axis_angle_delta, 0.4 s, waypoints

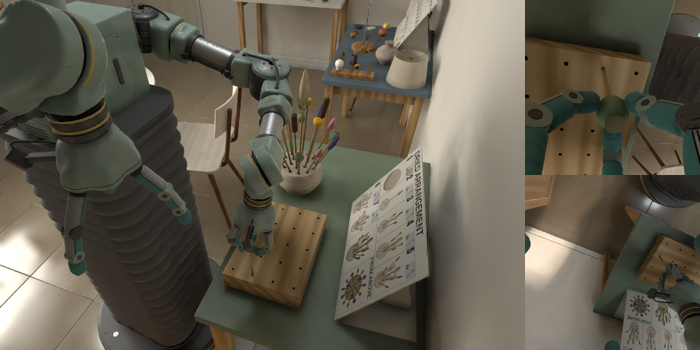R 431 -283 497, 0 0 -100, 0 100 0, 142, tips 0 -82 147, 71 41 147, -71 41 147. L 478 -39 179, -13 -6 -99, -68 -72 14, 26, tips 0 20 147, 18 -10 147, -18 -10 146. Base. Camera 761 -485 862, -36 66 -66, 89 45 -4

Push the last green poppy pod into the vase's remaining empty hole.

left position: -0.1 -0.2 4.2; rotation: -0.66 -0.75 -0.02 0.4; gripper: 0.9; thumb: 0.0 -1.0 -0.4; index: -1.3 0.8 -0.6; middle: 1.0 0.6 -0.4
